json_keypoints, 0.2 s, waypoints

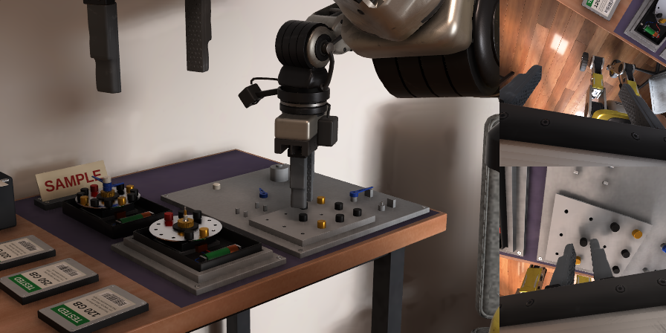R 369 -102 904, 0 0 -100, 27 -96 0, 22. L 298 271 1142, 0 0 -100, 0 -100 0, 110. Base. Camera -190 824 1266, 55 -79 -28, -82 -57 -1
{"right": {"points": [368.2, -102.2, 1023.6, 363.0, -81.8, 903.7, 374.2, -122.1, 903.6]}, "left": {"points": [298.4, 271.3, 1262.0, 298.2, 206.0, 1142.1, 298.4, 336.0, 1141.9]}, "base": [0.0, 0.0, 0.000]}

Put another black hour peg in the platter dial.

{"right": {"points": [366.3, -103.8, 1017.6, 360.8, -83.5, 897.7, 372.0, -123.9, 897.6]}, "left": {"points": [298.5, 271.4, 1261.9, 298.3, 206.2, 1142.0, 298.5, 336.2, 1141.9]}, "base": [-0.1, 0.1, 0.000]}
